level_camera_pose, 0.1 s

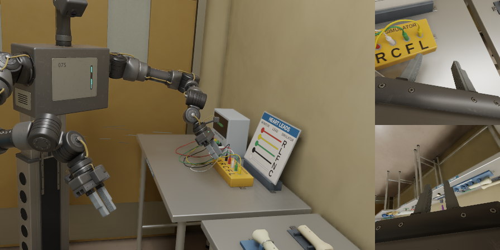R -181 514 931, 60 76 -24, 38 0 93, 24. L 180 541 1554, 63 76 -19, -29 0 -96, 60. Base. Camera 688, 2 26 97, 100 -9 0
R455629483560576476538500593024 L545635639563576481471500404060 B500500500

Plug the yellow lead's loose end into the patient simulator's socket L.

L544635638562576481471500404060
